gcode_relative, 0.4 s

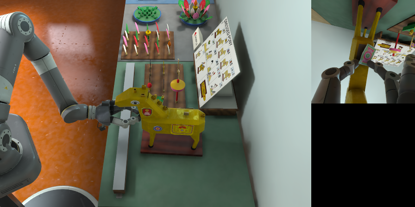R 584 40 211, 88 -41 -22, 39 91 -15, 21, tips 0 -24 176, 30 118 163, 0 21 178, -30 116 165. Base. Camera 279 -698 1266, 31 55 -78, 87 -50 -1

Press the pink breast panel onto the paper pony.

G91 G1 X0.0 Y0.0 Z0.0 A0.0 B0.0 C0.0 S23.7
M100 (index) 0.0 3.5 -3.3
M100 (ring) 0.0 1.3 -0.7
